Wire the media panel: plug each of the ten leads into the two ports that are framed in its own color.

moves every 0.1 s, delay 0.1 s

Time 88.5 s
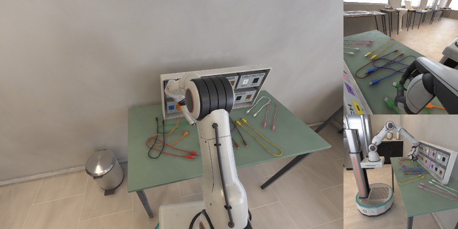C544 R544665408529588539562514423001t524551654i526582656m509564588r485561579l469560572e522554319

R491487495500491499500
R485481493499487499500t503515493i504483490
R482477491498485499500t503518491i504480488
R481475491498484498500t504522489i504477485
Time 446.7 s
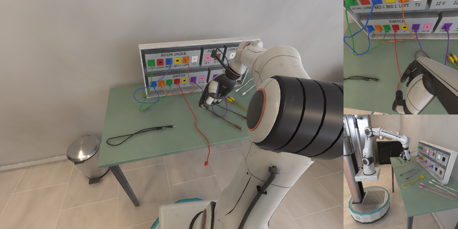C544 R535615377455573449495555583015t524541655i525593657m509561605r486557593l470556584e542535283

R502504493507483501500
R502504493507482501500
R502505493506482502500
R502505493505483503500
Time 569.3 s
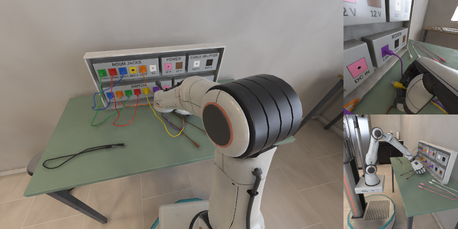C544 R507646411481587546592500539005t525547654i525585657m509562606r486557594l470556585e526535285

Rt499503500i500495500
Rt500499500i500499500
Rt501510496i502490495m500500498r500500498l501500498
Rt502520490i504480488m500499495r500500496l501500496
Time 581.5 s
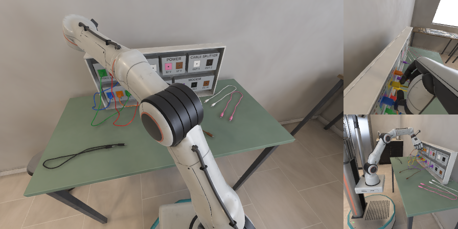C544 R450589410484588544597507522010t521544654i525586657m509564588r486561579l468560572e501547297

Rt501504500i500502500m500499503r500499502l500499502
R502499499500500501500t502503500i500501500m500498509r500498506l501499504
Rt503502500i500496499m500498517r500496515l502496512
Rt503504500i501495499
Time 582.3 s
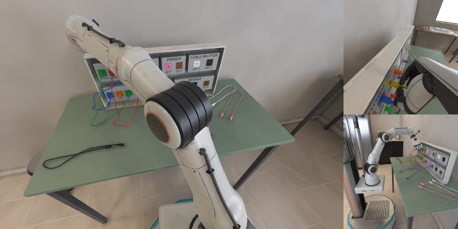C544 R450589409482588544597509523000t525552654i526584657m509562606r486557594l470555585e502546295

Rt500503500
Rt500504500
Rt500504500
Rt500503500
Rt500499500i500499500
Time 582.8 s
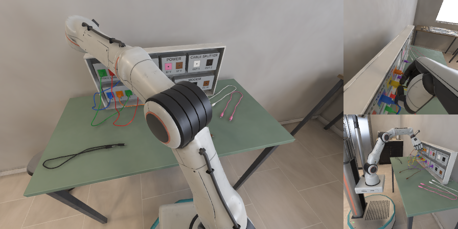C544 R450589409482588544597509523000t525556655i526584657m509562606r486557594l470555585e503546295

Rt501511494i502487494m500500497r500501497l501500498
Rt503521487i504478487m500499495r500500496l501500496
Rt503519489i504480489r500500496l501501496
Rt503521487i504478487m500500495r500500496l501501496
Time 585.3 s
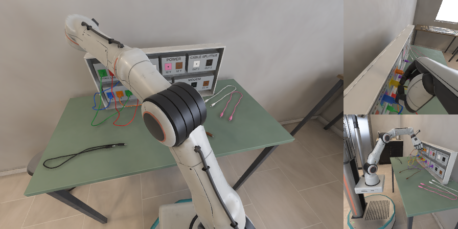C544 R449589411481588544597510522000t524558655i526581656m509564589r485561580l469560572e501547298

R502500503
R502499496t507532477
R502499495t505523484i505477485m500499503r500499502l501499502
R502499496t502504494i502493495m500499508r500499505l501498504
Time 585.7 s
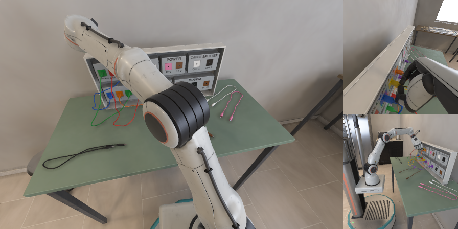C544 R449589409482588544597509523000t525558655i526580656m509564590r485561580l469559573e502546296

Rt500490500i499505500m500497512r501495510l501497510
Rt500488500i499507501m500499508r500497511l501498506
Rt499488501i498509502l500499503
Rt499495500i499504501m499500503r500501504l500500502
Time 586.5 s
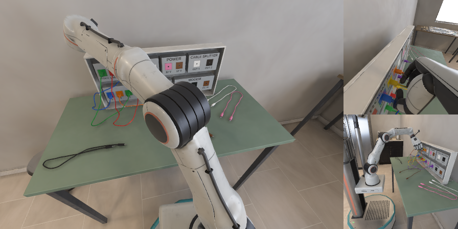C544 R449588408482588544597509523010t524544654i525589657m509562604r486557594l470556583e503545295

R510479470l500499502
R511479460m500500501
R513479452
R516482453499498500500
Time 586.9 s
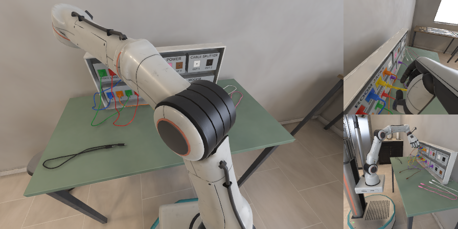C544 R454579392481588544597509523013t524542654i525591657m509562605r486557594l469555585e511538283

R526489466499492499500l501500500
R534498484500486499500
R539505496499483499500
R539507502499482499500
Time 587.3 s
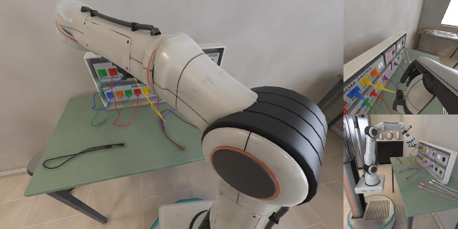C544 R466577383474588540591508541013t524542654i525591657m509562605r486557594l470555585e529532268

R537508505500482500500
R538508506501481500500
R539509506501481499500
R538510506501481499500
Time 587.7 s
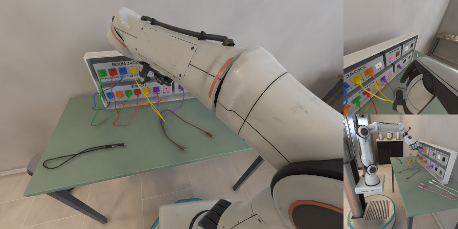C544 R481581385464588532575507565012t524542654i525591657m509562605r486557594l470555585e541532254

R537511506501481500500
R537511506501482500500
R537511506502483500500
R534510506502484500500
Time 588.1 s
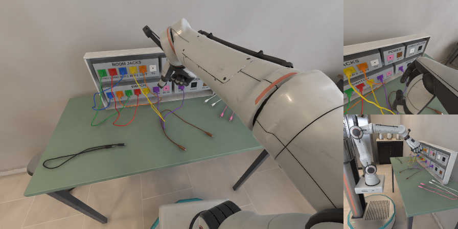C544 R496587387456587521554507584012t524542654i525591657m509562605r486557594l470555585e541534244

R533511506501484500500
R531511507501485500500
R530511506502486500500
R530512506502485500500
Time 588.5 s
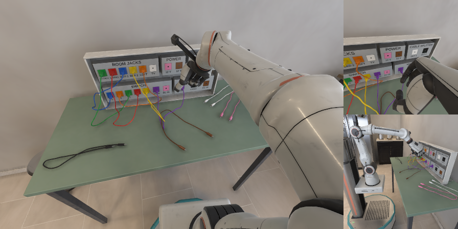C544 R510592390452587511532506594012t524542654i525591657m509562605r486557594l470555585e536533246

R530512506501485500500
R531513506501484500500
R533515506501482501500
R535517507501482501500
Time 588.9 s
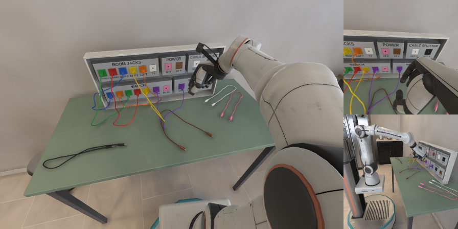C544 R523598392450587500508505600012t524542654i525591657m509562605r486557594l470555585e535532258

R536517508501481501500
R535518507501481500500
R535519507501481500500
R535520506501481501500
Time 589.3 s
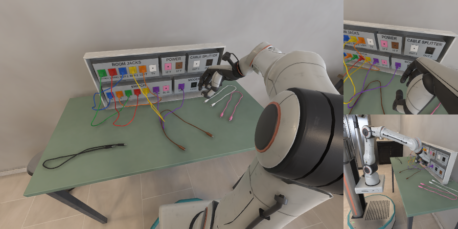C544 R537605394452587489483503598012t524542654i525591657m509562605r486557594l470555585e539533272

R535521507500481501500
R535521507500481501500
R534521507500481501500
R534523506500481501500
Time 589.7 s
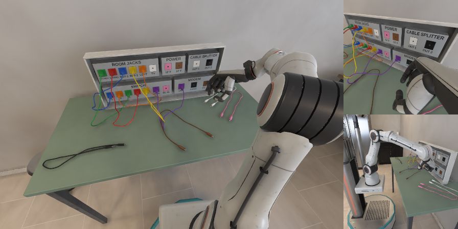C544 R554615397456586474452502588012t524542654i525591657m509562605r486557594l470555585e554541297

R534524506500481501500
R532522506500482501500
R531521506500483500500
R525519505500485500500
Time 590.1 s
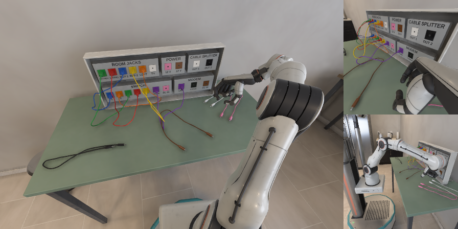C544 R569625399464586464430501571012t524542654i525591657m509562605r486557594l470555585e567556314

R521516504500487500500
R517513503500490500500
R514510502500492500500
R508506500499495500500
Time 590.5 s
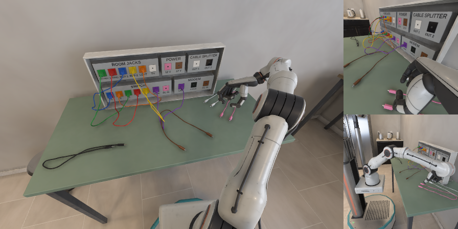C544 R577632401470586459419500559012t524542654i525591657m509562605r486557594l470555585e573569323

R502502500499498500500
R499499499500499500500
R499499499
hold
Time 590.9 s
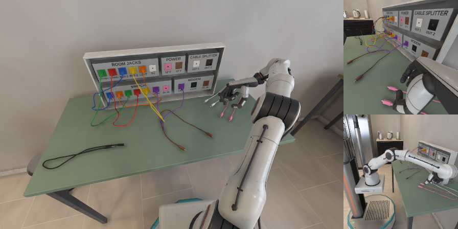C544 R578632401471586458418500557012t524542654i525591657m509562605r486557594l470555585e574571324

R494503496499499498500
R487507493497498495500
R482511491496497494500
R481513491496496493500
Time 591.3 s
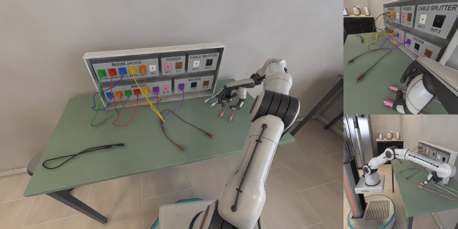C544 R574636399476585454417507555012t524542654i525591657m509562605r486557594l470555585e570568324

R487516493497497495500
R493517496
R499517498
R499515499
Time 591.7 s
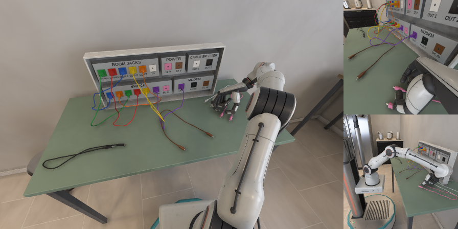C544 R571643396482585451416512552012t524542654i525591657m509562606r486557594l470555585e567567324

R500509499
R500503499
hold
hold
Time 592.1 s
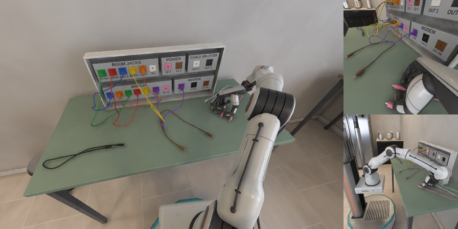C544 R571645397481585451416511552012t524542654i525590656m509562606r486557594l470555585e568567324

Rt501504500i500497500
Rt500505500i500496500
hold
Rt500503500i500496501
Rt500502500i500496501
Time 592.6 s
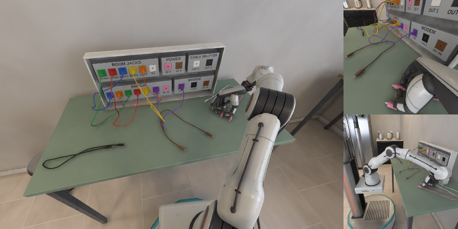C544 R571646397481585451416511552005t524547654i525586656m509562605r486557594l470555585e568567324

Rt500502500i500496501
Rt500503500i500496500
Rt500504500i500495500
Rt500504500
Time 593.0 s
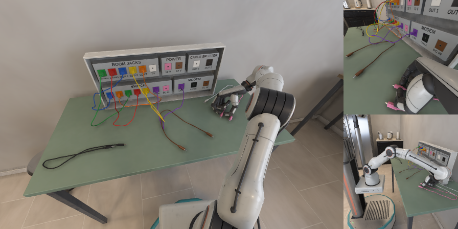C544 R571646397481585451416512552000t524550655i526581656m509562605r486557594l470555585e568567324

Rt500499500i501496501
Rt500503498i500497498m500500499r500500499l500500499
Rm500500498r500501498l500500498
Rt500505498i500497498m500500497r500501497
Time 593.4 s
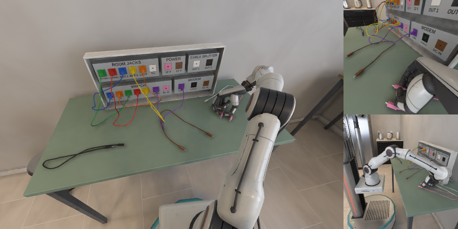C544 R571646397481585451416512552000t524551654i526578656m509562605r486557593l470555584e568567324

Rm500500497l501501498
R499498499r500500498
R499496499t501504499m500500498l500501498
R500493499m500500498r500500498
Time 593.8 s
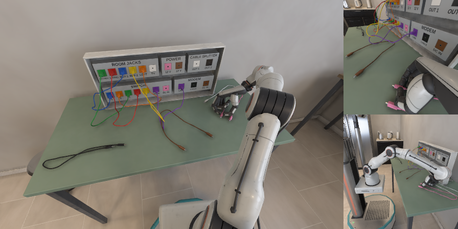C544 R571645396481585451416512552000t524551654i526579656m509562602r486558590l470556582e568567324

R500489499t501505498i501496498m500500497r500501498l500500498
R499485499i501495498m500500497r500501497l501500498
R499481500t501506498m500500497l501500498
R500477500t501507497i501494497m500500497r500501497l501501498
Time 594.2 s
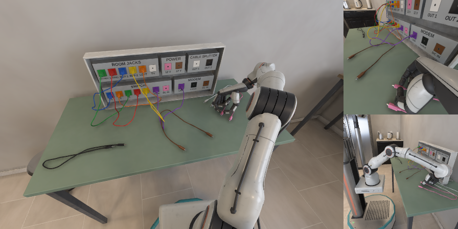C544 R571639397481585451416512552000t524552654i526579657m509562598r486558587l470557579e567566323

R500476499
R499476499t501508497i501492496m500500498r499501498l500501498
R499480499
R499486499t501509496i502491496m500501498r500501498l500500498
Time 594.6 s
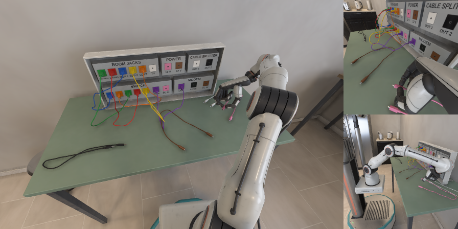C544 R571630397481585451416512553000t524552655i526579657m509562595r486559585l469558577e567564322

hold
R500498499t501510495i502490494m500501498r500501498
Rt502512495i502489494m500500498r499500498l500501499
hold
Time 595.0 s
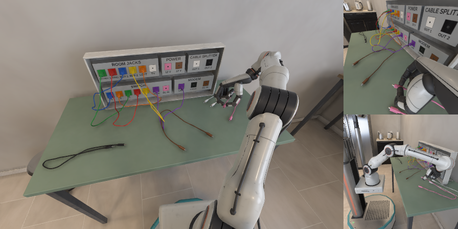C544 R571628397481585451416512552000t524552655i526578657m509563593r486560583l469558575e567564322

Rt502513494i502488493m500500498r500501498l500501498
R499499499
Ri502487493m500501498r500501498
R498499499
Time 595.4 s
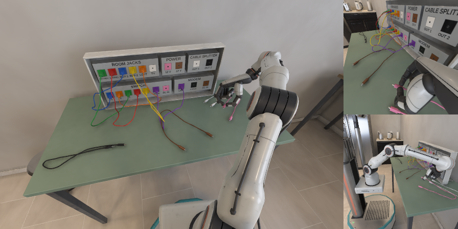C544 R571628397481585451416512552000t524552655i526578657m509563591r486561581l469559574e567564322

hold
hold
hold
R496496498500504500500
R492492496500509500500m500500499r500501498l500500499
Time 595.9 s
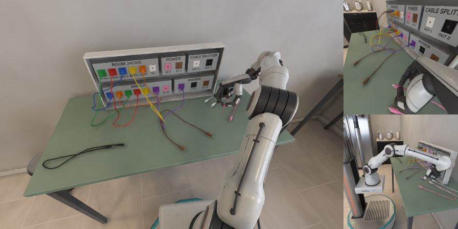C544 R570628396481585451416512553000t524552655i526578657m509564590r486561581l469559573e566563321

R488488494501514500500t502515493i503486492
R486487494502516500500t503518491i504483490
R484485493501517500500i504482489l501500500
R484485493501518500500t503519490r500500501
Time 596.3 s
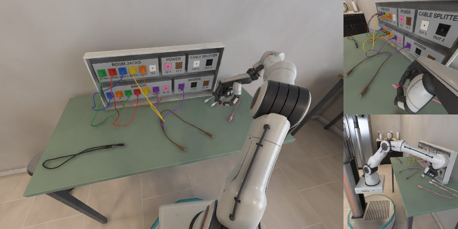C544 R564624395471585456429511569000t524552655i526578657m510564589r486561579l468559572e562552311

R484485493502518500500t503520490i504481488m500500501l501500501
R483485493502518499500t503520489m500499502r500499502
R483486493501518499500t503521489i504480487l501499501
R483486493501518500500
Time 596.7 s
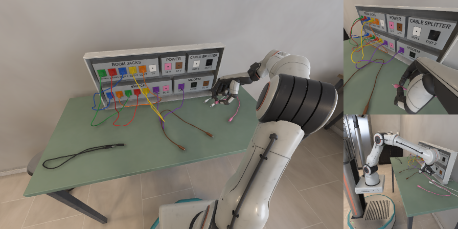C544 R557618393461586467450511586000t525553655i527578657m510563591r486561581l469559573e554541296

R484486493502518500500t503522488i504479486l501500501
R483486493502518499500
R483488493501518499500t503522487i504478485
R482489494501518499500
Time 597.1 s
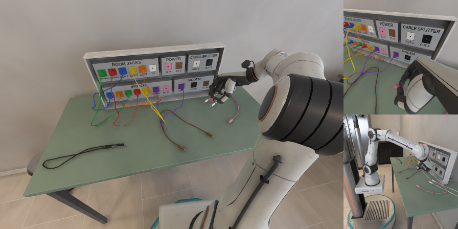C544 R550613392454586478472510596000t524553655i526578657m510563591r486560581l469559574e547536285

R482492495500517500500t504524487i505477485
R482494496500517500500
R482496497500518499500t504525486i505476484m500501499r499500499l500500499
R482496497499518499500
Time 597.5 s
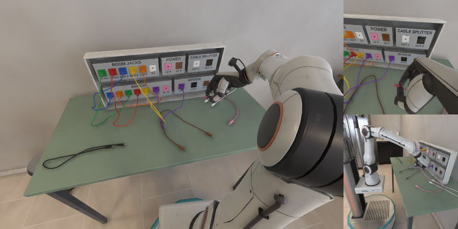C544 R541609390449586493502510600000t524553655i526578657m510563591r486560581l469559574e537532266

R482497497499518499500t504525485i505475483
R482498497499518500500
R482498497499518500500t504526484i505474481m500500499r500501499
R482498497499517500500
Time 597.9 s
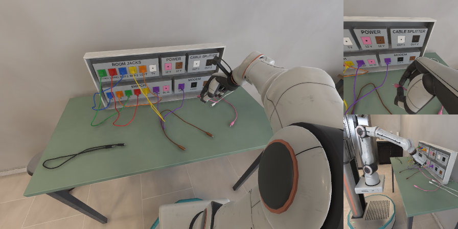C544 R533608390449586505529511595000t524553655i527578657m510564590r485560581l469559573e534532254

R482498498500517500500
R482498498500517500500
R482498498499517500500
R483498498499517500500
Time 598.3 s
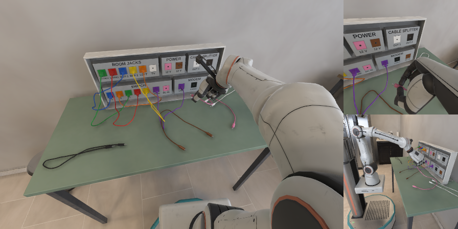C544 R526608390452586518552512584000t525553655i527578657m510564589r485561580l469559573e535533246

R483498499499517500500
R482499500499517500500
R480501502499517501500t504527484i505474481r500500499l500501499
R479504505498517501500
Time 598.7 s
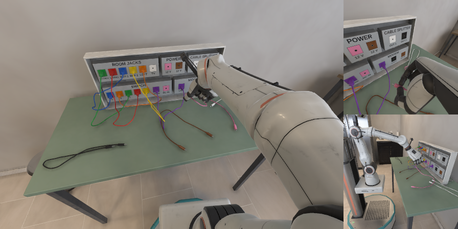C544 R518607390458586529572513568000t525553655i527578657m510564589r485561580l469559573e538533245

R477508511498518501500
R473512517498518501500
R471517521497517502500
R471519524497516502500
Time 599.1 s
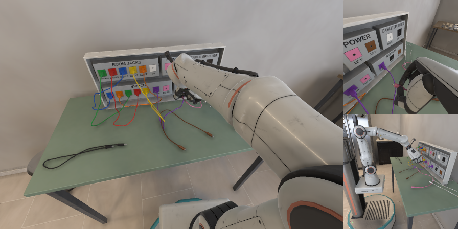C544 R507611396465586536587516547000t524553655i526578657m510564589r486561579l468560572e536532260

R474519523498514502500
R478516520498511502500
R483513516498508502500
R487510512499506502500
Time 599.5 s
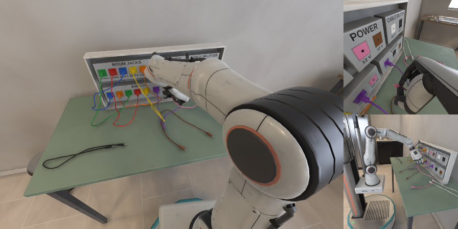C544 R496619405471587539594519528000t524553655i526578657m510564589r486561579l468560572e528534277

R492506508500504501500
R497501503
Rt504525486i505475483m500500499r500501499
Rt504521489i504479486m500501498r500501498l501501499
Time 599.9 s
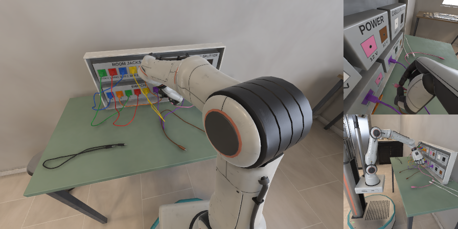C544 R493622408472587540595520522000t524553655i526578657m510564589r486561579l468560572e526535281

Rt503516491i503483489m500501497r500501497l500501498
Rt503512494i503487492
Rm499500500r499500500l501500500
R502499499i500486492l501499501
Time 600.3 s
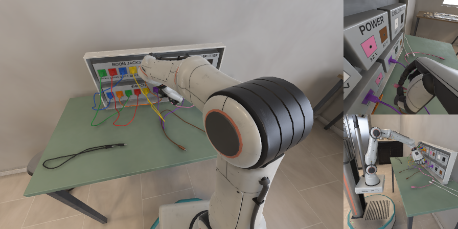C544 R493622408472587540595521523000t525553655i529578657m510565586r486562577l468561570e526535281

hold
Rm500499501r500500501l501499501
hold
hold
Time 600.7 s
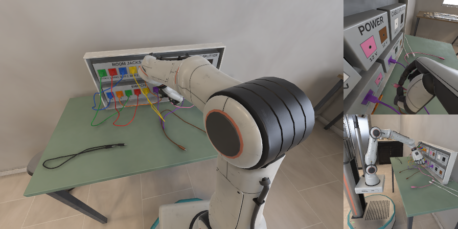C544 R493622408472587540595521523000t525552655i528578657m509564588r485561579l468559571e526534281

R500500508498501500500
R498501516497502500500
R497502518497502499500
R497502516497501499500t503516492i501484490m500500501
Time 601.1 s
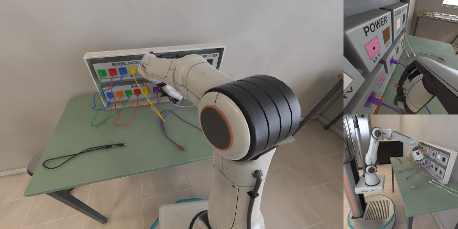C544 R493622413473588538596521520000t525552655i528578657m509564588r485561579l468559572e523537287

R498501516497501499500t504518490i502482488
R498501515498501500500t503516492i501484490
R498500511t503518490i502482488
R499499507t503521489i504480487
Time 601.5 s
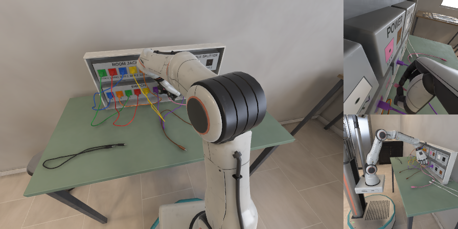C544 R492623419474590535596521518000t526553655i526578657m509564589r485561579l468559572e520540295

R500498504
R500498503t503516492i504484490m500501498r500501499l500501499
Rt503512494i502487492
R501499501t503514493i503486491m500500499l501500500
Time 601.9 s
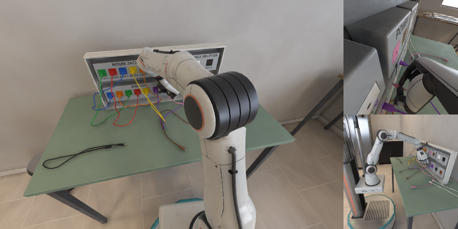C544 R491623421474590535596521518000t525553655i526578657m509564588r486562578l468560571e520540296

Rt503517492i503483490m500500501
Rt503520490i504481488r500500501
Rt503522488i503478485l501500501
R500498500500500500500t504522488i500477484
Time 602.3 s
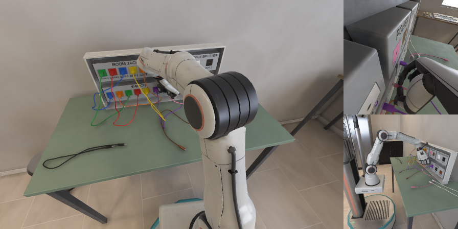C544 R491623422474590535596521518000t524553655i529578657m509565588r486562579l469560571e519540296

R501499499t506524486i504476483
Rt506527484i505474481
hold
hold
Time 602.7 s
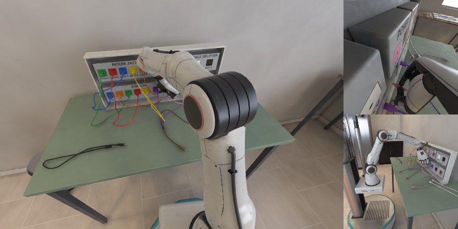C544 R491623422474590535596521518000t524553655i526578657m509565588r486562579l469560572e519540296

R501499499
R501498499
R501497499
R501496499t505525486i505476483
